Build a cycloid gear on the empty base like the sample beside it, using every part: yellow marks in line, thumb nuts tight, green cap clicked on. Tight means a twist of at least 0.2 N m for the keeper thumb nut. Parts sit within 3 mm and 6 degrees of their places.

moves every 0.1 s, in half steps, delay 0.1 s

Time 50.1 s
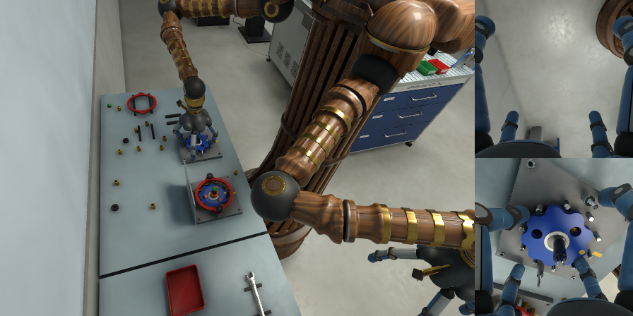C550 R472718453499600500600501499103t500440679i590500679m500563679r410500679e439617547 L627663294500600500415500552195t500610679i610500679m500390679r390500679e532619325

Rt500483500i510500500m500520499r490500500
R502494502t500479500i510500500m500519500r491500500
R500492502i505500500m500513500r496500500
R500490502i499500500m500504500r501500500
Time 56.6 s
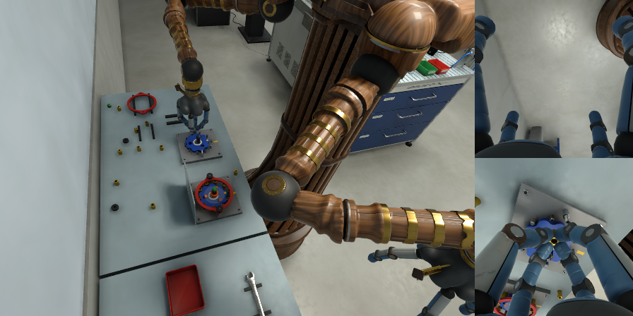C550 R474707464499600499600501496009t500486678i515500678m500514678r486499678e443611560 L627663295500600500415500552195t500610679i610500679m500390679r390500679e532619325

R547522507
R524516503
hold
Ri483499490
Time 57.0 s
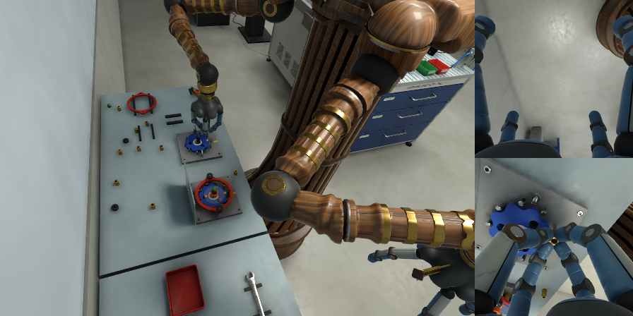C550 R483711465499600500600501496009t500486678i515500678m500514678r486499678e444616558 L627663294500600500415500552195t500610679i610500679m500390679r390500679e532619325

hold
R502500502
R502508502
R502514500498498500500
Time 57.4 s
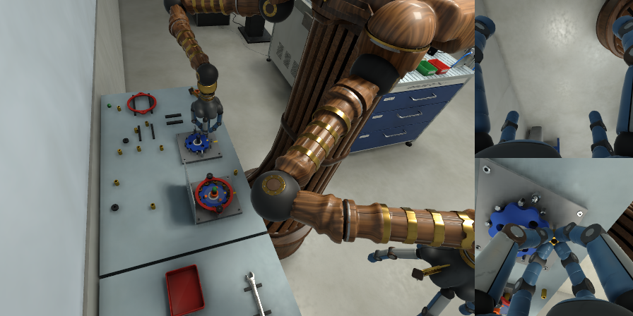C550 R483711465500600500600500496009t500485678i515500678m500514678r486499678e444615558 L627663295500600500415500552195t500610679i610500679m500390679r390500679e532619325

R502512500498490500500
R502506502500480500500
R502504502500470500500
R502506502500466500500
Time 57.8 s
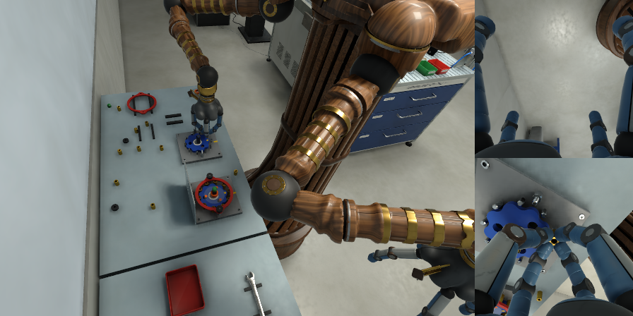C550 R483713465500600500600500504009t500485678i515500678m500514678r486499678e443615557 L627663295500600500415500552195t500610679i610500679m500390679r390500679e532619325

R502504502500478500500
hold
hold
R500504502t500509495i487499493m501487493r514501492
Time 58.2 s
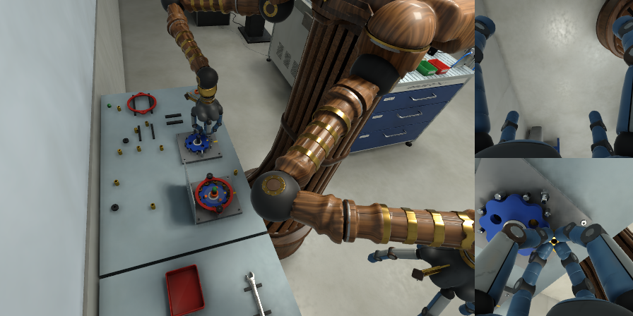C550 R483714465500600500598500521009t500485678i515500678m500514678r486499678e442612555 L627663294500600500415500552195t500610679i610500679m500390679r390500679e532619325

R500508502t500503499i496499498m500495498r505500498
Rt500499500i501500500m500501500r499500500
Rt500499500i501500500r499500500
Rt500498499i501500499m500502499r498500499
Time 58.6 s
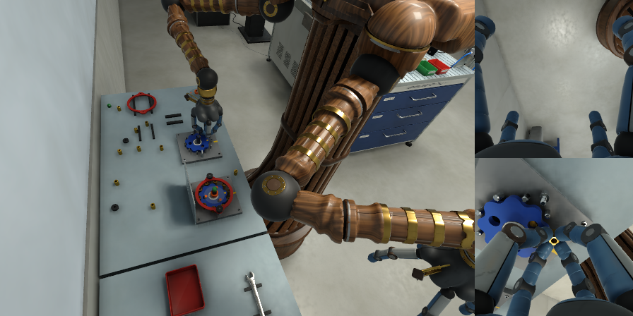C550 R483715465500600500598500520011t500484679i516500679m500515679r485499679e442613555 L627663295500600500415500552195t500610679i610500679m500390679r390500679e532619325

Rt500498499i502500499m500502499r498500499
Rt500495500i505500500m500506500r494500500
R500492500
R500474500r495501501
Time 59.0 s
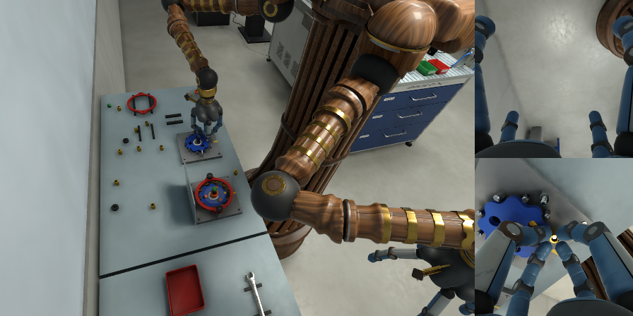C550 R483715465500600500598500520017t500481678i519500678m500518678r482499678e442613555 L627663295500600500415500552195t500610679i610500679m500390679r390500679e532619325

R494456499t500498500
R469446489
R443444477m500501500
R414458465
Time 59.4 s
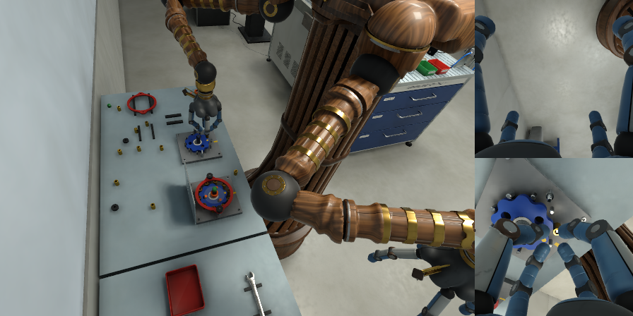C550 R480707464500600500598500520025t500478678i522500678m500522679r478500679e441606556 L627663295500600500415500552195t500610679i610500679m500390679r390500679e532619325

R393478456i501500500
R386492453500498500500
R386498453
R393504456
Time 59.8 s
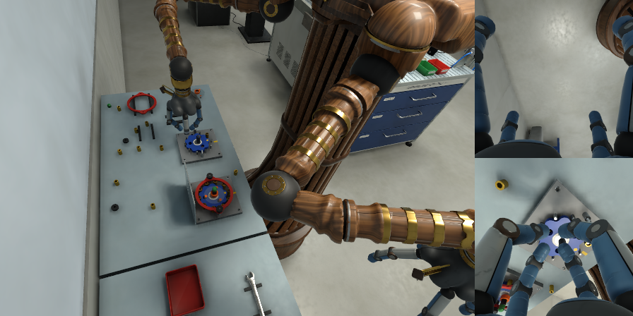C550 R458701455501600500598499521026t500477678i523500678m500523679r477500679e438599552 L627663294500600500415500552195t500610679i610500679m500390679r390500679e532619325

R405510462e489506464
R427518471e491510466
R452524483e495516479
R479518493e498514488
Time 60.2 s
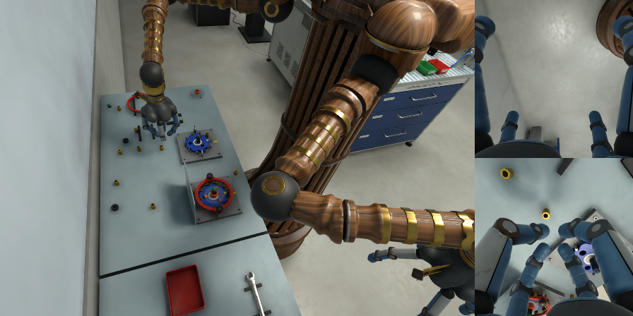C550 R437703446501600501598499521026t500477678i523500678m500523679r477500679e436599545 L627663294500600500415500552195t500610679i610500679m500390679r390500679e532619325

R496506501
hold
hold
R502520502500498502500
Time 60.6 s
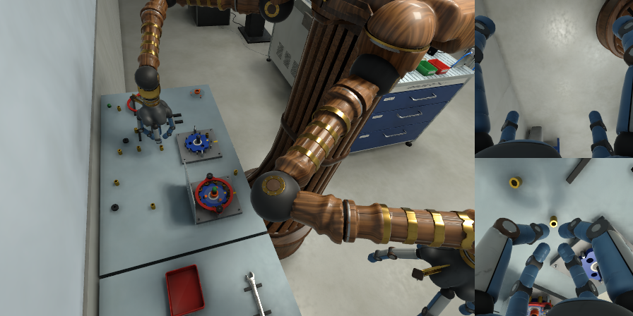C550 R434706445500600500598500521026t500477678i523500679m500523679r477500679e436601544 L627663295500600500415500552195t500610679i610500679m500390679r390500679e532619325

R502544500
R502554500
R500550502
R502540502
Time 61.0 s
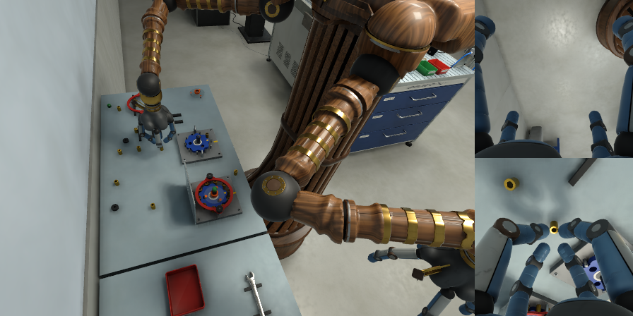C550 R434714445500600500598500522026t500477678i523500678m500523679r477500679e436606542 L627663294500600500415500552195t500610679i610500679m500390679r390500679e532619325

R502530502e501516494
R504516503e499506494
R502504502
hold
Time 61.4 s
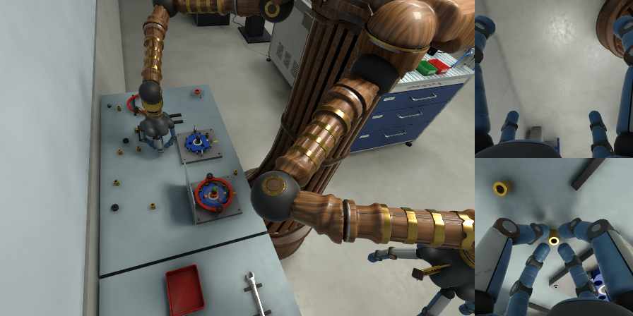C550 R434721445500600500598500522026t500477678i523500679m500523679r477500679e436610541 L627663295500600500415500552195t500610679i610500679m500390679r390500679e532619325

hold
Rt500502500i498500500m500498500r503500499
Rt500504500i496500500m500495500r505500499
Ri496500500r505500500
Rt500504500i495500500m500495500r504500500
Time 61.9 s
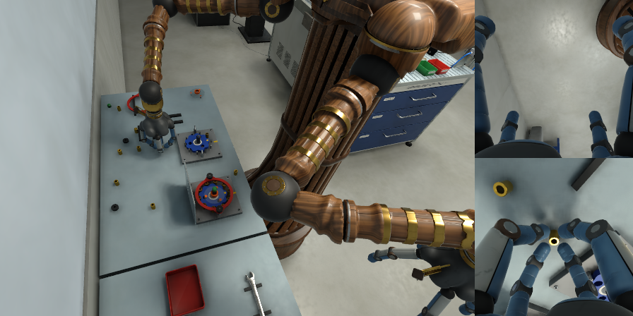C550 R434721445500600500598500522023t500479678i522500679m500521679r480500678e436610541 L627663295500600500415500552195t500610679i610500679m500390679r390500679e532619325

Rt500504500i495500500m500495500r504500500
R502498502498502500500t500504501i495500500m500495500r505500500
Rt500504501i495500500m500494500r505500500
R502496502t500501499i496500498m500496498r503500498
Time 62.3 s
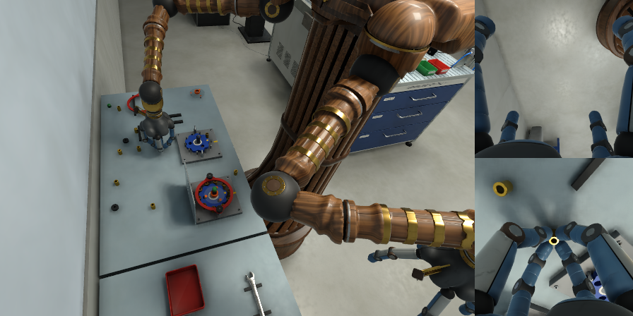C550 R434721445500600500598500521013t500484679i517500679m500516680r484500679e436610542 L627663294500600500415500552195t500610679i610500679m500390679r390500679e532619325

R502484502t500506495i489500493m500489493r510500493
R504466503t500511492i483500489m500482488r517500489
R511446508t500512492i482501488m500481488r518500488
R524436518502498500500i483501489m500482489r518500489
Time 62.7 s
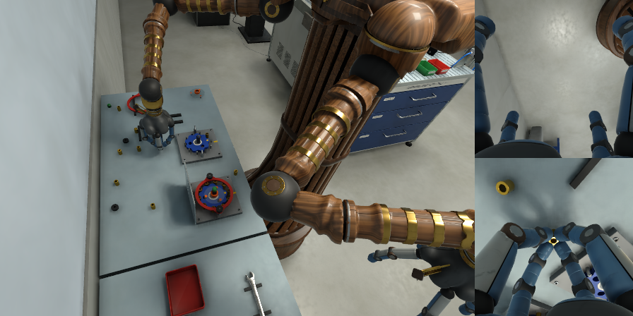C550 R434717445500600499598500521010t500485678i515499678m500514678r485500678e436608543 L627663295500600500415500552195t500610679i610500679m500390679r390500679e532619325

R550442534502496500500t500511494i483501490r517500490
R574456549500494500500e510468542
R588476559500494498500e514480544
R592494562500494498500e516494543
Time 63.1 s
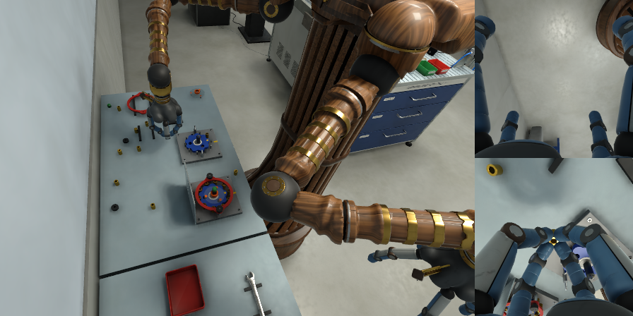C550 R444705452499600500597501524009t500485678i515499678m500514678r486500678e438600550 L627663294500600500415500552195t500610679i610500679m500390679r390500679e532619325

R587506557
R574512549500498498500
R548526531
R522534515
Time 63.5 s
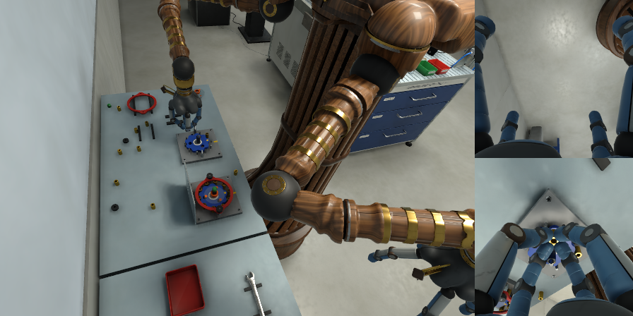C550 R463705464499600499596501527009t500485678i515499678m500514678r486500678e442600560 L627663295500600500415500552195t500610679i610500679m500390679r390500679e532619325

R507524505
hold
R502498502500498500500
hold
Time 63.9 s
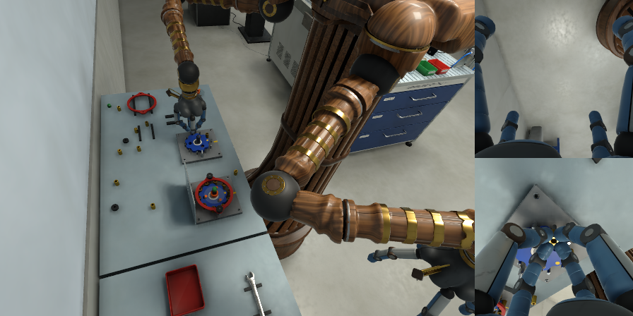C550 R465710465500600500596500527009t500485678i515499678m500514678r486500678e442604561 L627663294500600500415500552195t500610679i610500679m500390679r390500679e532619325

Ri483502490m499483489r517499490
R502500500
R502508500
R502516502
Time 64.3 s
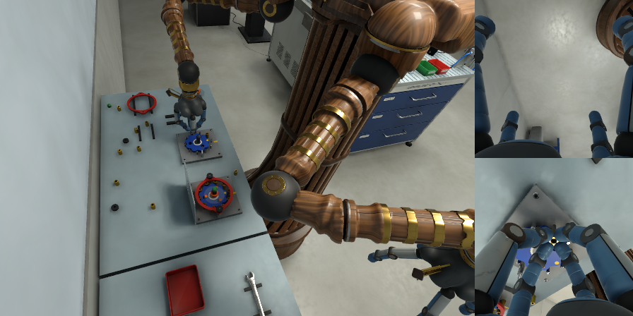C550 R465710465500600500596500528009t500485678i515499678m500514678r486500678e442604561 L627663295500600500415500552195t500610679i610500679m500390679r390500679e532619325

R501512504500490500500
R501506504500480500500
R502504502500470500500
R502504500500466500500
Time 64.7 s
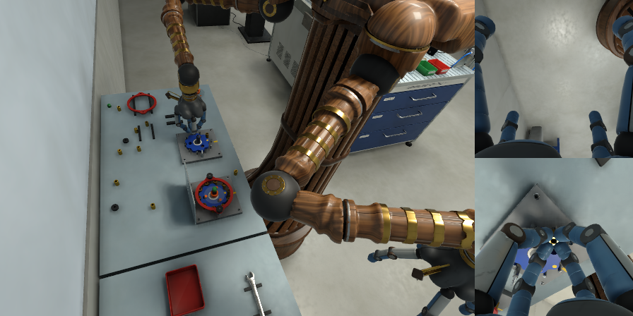C550 R466713466500600500594500535009t500485678i515500678m500514678r486500678e442604560 L627663295500600500415500552195t500610679i610500679m500390679r390500679e532619325

R502502500500478500500
R502500502500492500500
hold
hold
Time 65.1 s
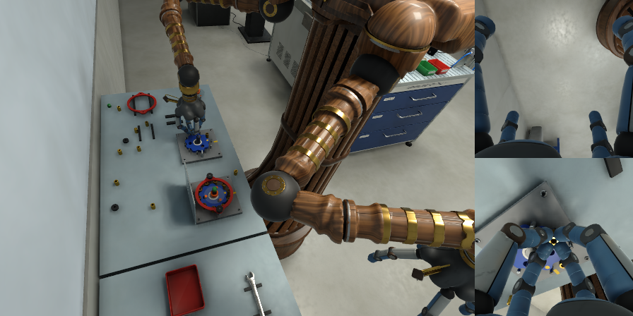C550 R466714465500600500587500550009t500485678i515500678m500514678r486500678e441602558 L627663294500600500415500552195t500610679i610500679m500390679r390500679e532619325

R502506502t500509495i487501493m499487493r513499493
R502510500t500503499i495500498m500496498r504500498
R500508500t500499500i501500500m500501500r499500500
R500502500500502502500t500499500i501500500m500501500
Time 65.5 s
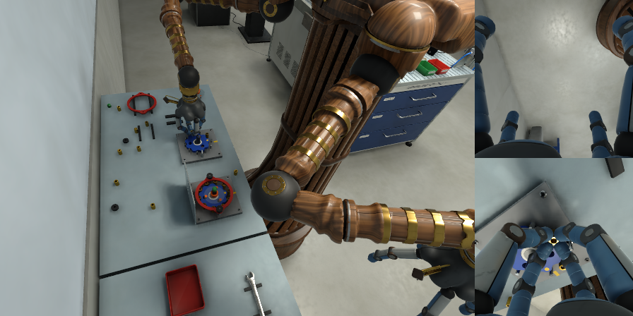C550 R466715465500600500587500550011t500484678i515499679m500515679r485500678e441602558 L627663295500600500415500552195t500610679i610500679m500390679r390500679e532619325

Rt500498499i502500499m500501499r499500499
R502496502t500498499i502500499m500502499r498500499
R502496502t500495500i505500500m500506500r495500500
R502492500r494500501
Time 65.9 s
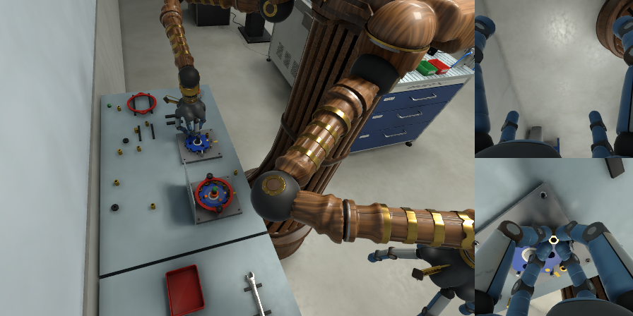C550 R465715465499600500587501549015t500482678i518499678m500517678r483500677e441603558 L627663295500600500415500552195t500610679i610500679m500390679r390500679e532619325

R502476500t500497501
R500458502500502500500i502501501r495500502
R485440508500512500500
R466434513500524498500m500501500r499500500
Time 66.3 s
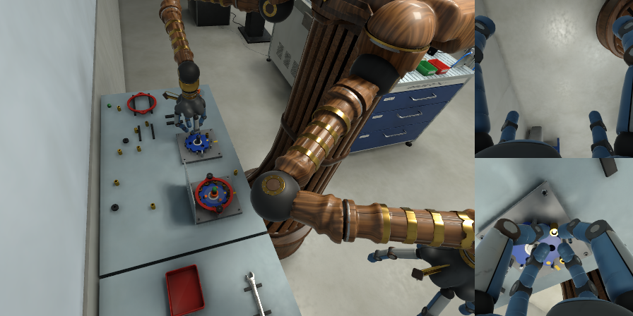C550 R464707466499600500589501546024t500478679i522500679m500522679r477500679e441597560 L627663294500600500415500552195t500610679i610500679m500390679r390500679e532619325

R432448522500544498500t500499500
R401470530500566500500
R386486534500578500500e522500542
R386496534500584500500e517504533
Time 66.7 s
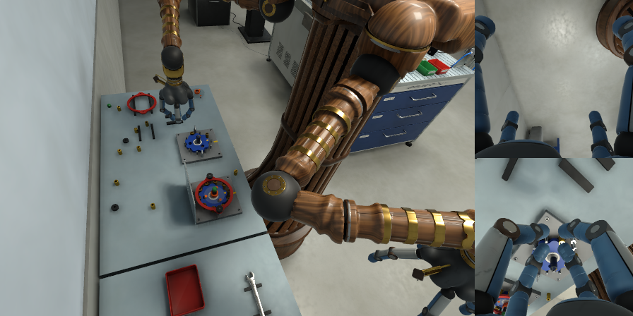C550 R448699471500600500600500510026t500477679i522500679m500523679r477500679e445593567 L627663295500600500415500552195t500610679i610500679m500390679r390500679e532619325

R386500534500586500500
R388502534500584502500
R396510531500572502500
R409518527500558502500e499522496
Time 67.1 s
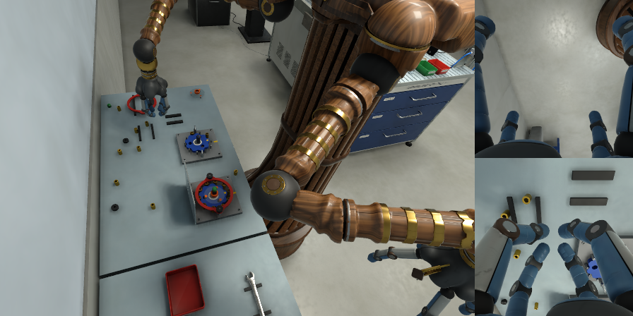C550 R423699478501600500586499448026t500477679i522500679m500523679r477500679e449595574 L627663295500600500415500552195t500610679i610500679m500390679r390500679e532619325

R434528521502542502500e495520491
R462532513502526502500e494522487
R483522504500512502500
R498506502
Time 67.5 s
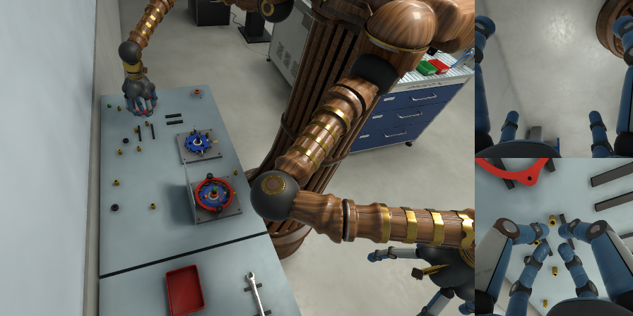C550 R410706482501600500568499426026t500477679i522500679m500523679r477500679e449600573 L627663295500600500415500552195t500610679i610500679m500390679r390500679e532619325

hold
hold
hold
hold
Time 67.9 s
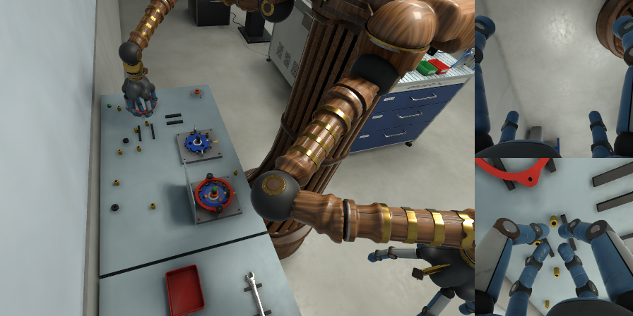C550 R410706482500600500568500426026t500477679i522500679m500523679r477500679e449601573 L627663295500600500415500552195t500610679i610500679m500390679r390500679e532619325

R502520500
R502542500
R502552500
R500550500500498502500
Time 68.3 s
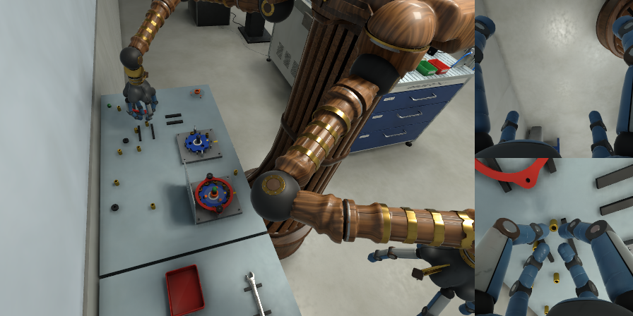C550 R410712482500600500568499426026t500477679i522500679m500523679r477500679e449604572 L627663295500600500415500552195t500610679i610500679m500390679r390500679e532619325

R502542500
R502530502e496516487
R504514501
R502502500
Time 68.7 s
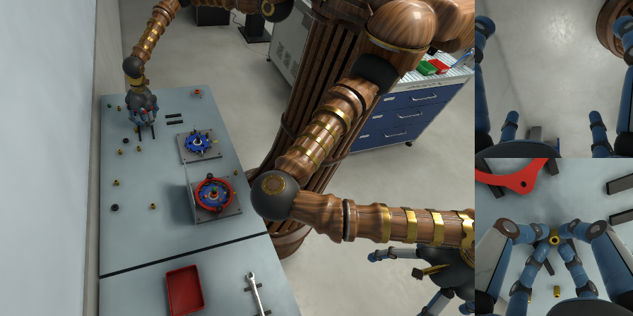C550 R410721482500600500568500427026t500477679i522500679m500523679r477500679e449610571 L627663295500600500415500552195t500610679i610500679m500390679r390500679e532619325

R502498500
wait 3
Rt500504500i495500500m500496500r504500500
R502498500500502500500
Rt500504500i494500499m500495500r504500500
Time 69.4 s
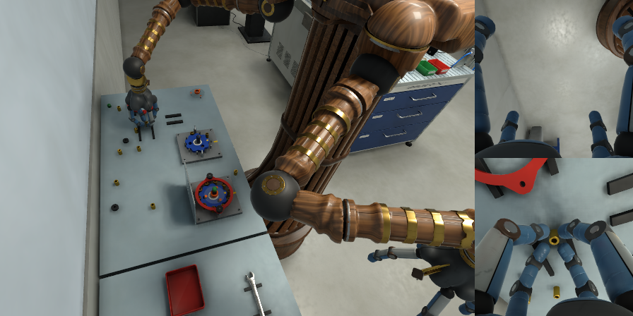C550 R410721482500600500568500427023t500479679i520500679m500521679r479500679e449610570 L627663295500600500415500552195t500610679i610500679m500390679r390500679e532619325

Rt500504500i494500499m500495500r505500500
Rt500504500i495500500m500495500r505500500
R502498502500502500500t500504500i495500500m500495500r505500500
Rt500501500i499500499m500499499r501500499
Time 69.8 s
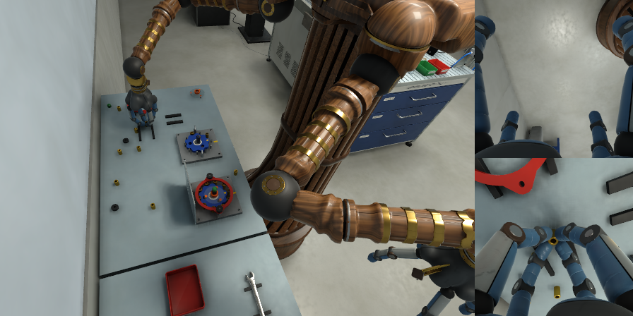C550 R410721482500600500568500426013t500483679i515500680m500516679r483500679e449610570 L627663295500600500415500552195t500610679i610500679m500390679r390500679e532619325

R502496500t500504497i492500495m500492495r508500495
R502482500t500509495i485500491m500485491r515500491
R504462501t500513493i480500488m500481489r520500489
R514440498500502500500t500512493r518500489
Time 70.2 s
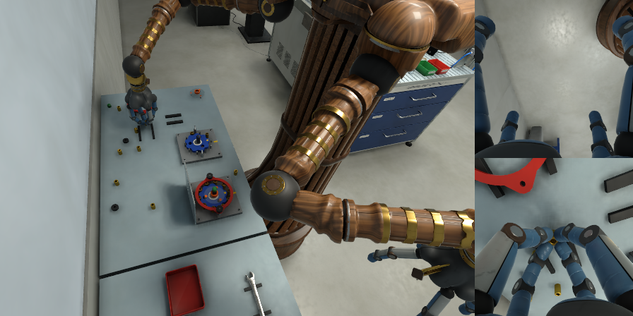C550 R410718482500600500567500426010t500485678i514500678m500514678r484500678e449609571 L627663295500600500415500552195t500610679i610500679m500390679r390500679e532619325

R531428496m499483490e499460508
R562432489500504500500e501458510
R593446483500506500500r517499490
R610466478500508498500
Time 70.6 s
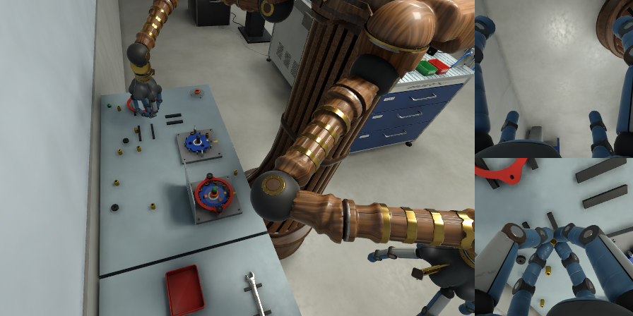C550 R420704480499600500565500424009t500485678i514500678m501514678r485500678e450601574 L627663295500600500415500552195t500610679i610500679m500390679r390500679e532619325

R617484477500508498500
R619496477500508498500
R621500477500508498500e490516482
R621504477500506498500e488526474
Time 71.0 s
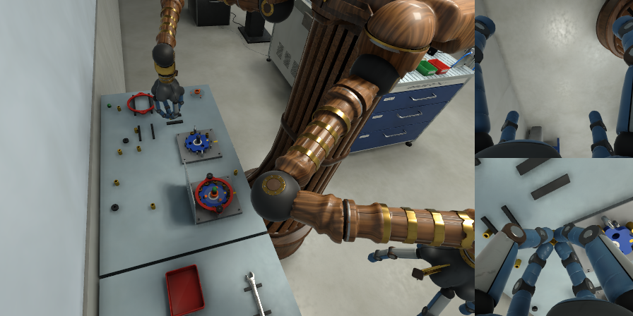C550 R445701474499600500560500420009t500485678i514500678m501514678r485500678e450601575 L627663295500600500415500552195t500610679i610500679m500390679r390500679e532619325

R619508477500506498500e487538468
R608516479500506498500e485542463
R593526483500504498500e487548462
R556538490i481502488r517498490
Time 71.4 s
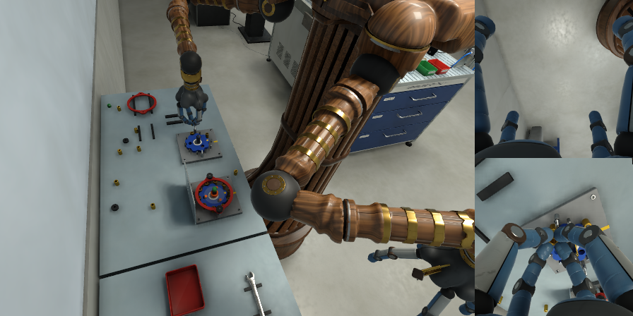C550 R469704469499600500556500417009t500485678i514500678m501514678r485500678e448608569 L627663295500600500415500552195t500610679i610500679m500390679r390500679e532619325

R523542495
R504528501
hold
R502498502
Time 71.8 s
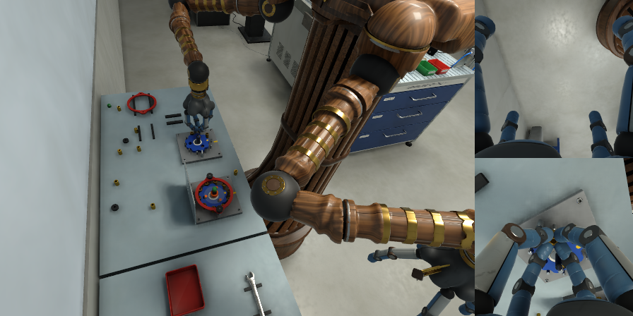C550 R474711468500600500556500417009t500485678i514500678m500514678r485500678e447616565 L627663295500600500415500552195t500610679i610500679m500390679r390500679e532619325

hold
hold
hold
R502508502
R502516502
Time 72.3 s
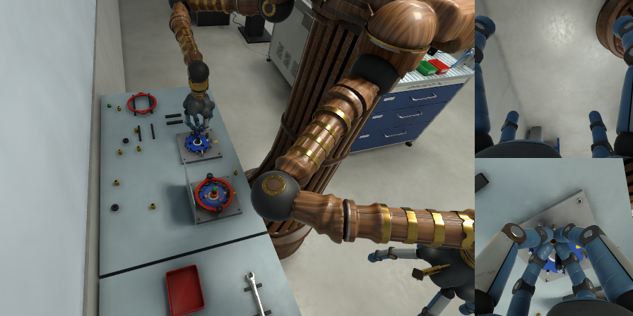C550 R474710468500600500556500417009t500485678i514500678m500514678r485500678e447616566 L627663295500600500415500552195t500610679i610500679m500390679r390500679e532619325

R504512503500492500500
R504506503500480500500
R502504502500470500500
R502506502500466500500
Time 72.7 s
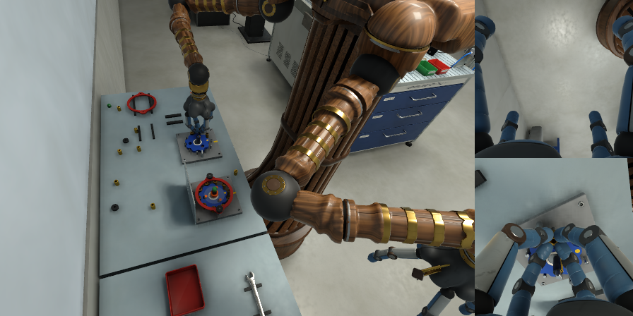C550 R475713468500600500562500421009t500485678i513500678m500514678r485500678e447616565 L627663295500600500415500552195t500610679i610500679m500390679r390500679e532619325

R500504500500476500500
hold
R496502499498498500500
hold
